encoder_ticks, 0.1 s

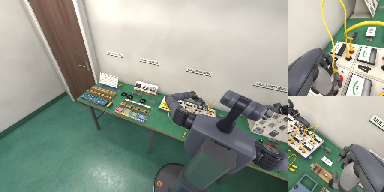R joints 70 65 -37 116 91 -86 30, 471 -246 372, -8 19 -98, 93 38 0, 13, tips 17 27 107, 17 67 108, 6 43 74, -10 40 66, -22 40 59. L joints 64 37 -75 71 98 -44 -8, 634 127 85, -17 -33 -93, -83 56 -5, 2, tips 17 -33 107, 19 -55 109, 6 -45 63, -10 -43 56, -22 -42 51. Torso joints 719. Base. Camera -522 150 1040, 64 42 -64, 56 -82 3
2840,2787,1627,3373,3079,1064,2385,13,17,27,107,17,67,108,6,43,74,-10,40,66,-22,40,59,2776,2472,1195,2855,3166,1548,1953,2,17,-33,107,19,-55,109,6,-45,63,-10,-43,56,-22,-42,51,719,0,0,2048

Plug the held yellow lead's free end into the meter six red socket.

2840,2787,1627,3373,3078,1064,2385,13,17,27,106,17,67,108,6,44,74,-10,40,66,-21,40,59,2772,2469,1196,2850,3166,1550,1947,0,17,-42,102,22,-42,100,6,-45,63,-11,-43,56,-22,-42,51,719,0,0,2048
